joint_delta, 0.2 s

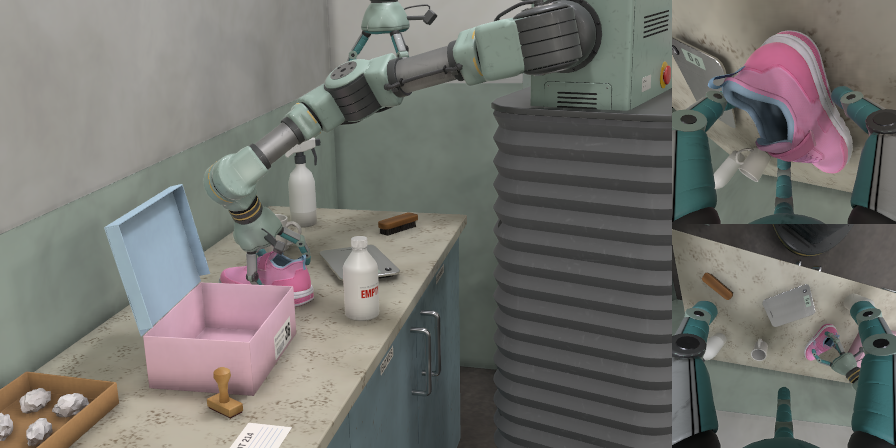R joints 105 6 -85 90 -115 119 135, 450 49 1121, 0 0 -100, 0 100 0, 142, tips 0 -82 147, 71 41 147, -71 41 147. L joints 78 0 118 58 69 104 -1, 551 316 782, 2 -50 -87, -9 86 -50, 102, tips 0 63 148, 49 -28 148, -49 -28 148. Torso joints 394. Camera -503 1586 1360, 56 -78 -29, -82 -57 -5

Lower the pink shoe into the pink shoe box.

L490504500488511492507509t500501499i506497499m494496499
